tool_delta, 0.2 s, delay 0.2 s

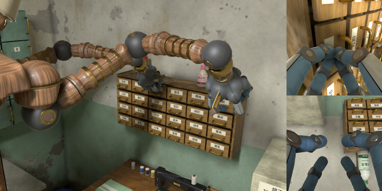R 321 314 891, 41 71 58, -28 -50 82, 44, tips 0 -32 179, 32 0 179, 0 32 179, -32 0 179. L 76 427 1468, 41 71 57, 28 50 -82, 1, tips 0 10 180, 11 0 179, 0 -11 180, -12 0 180. Camera 1125, 0 31 95, 100 -1 0

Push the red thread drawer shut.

R499501502500500500501t500500500i500500500m500501499r499500499 L499500495500500500499t500496497i496496498m501507497r507499496
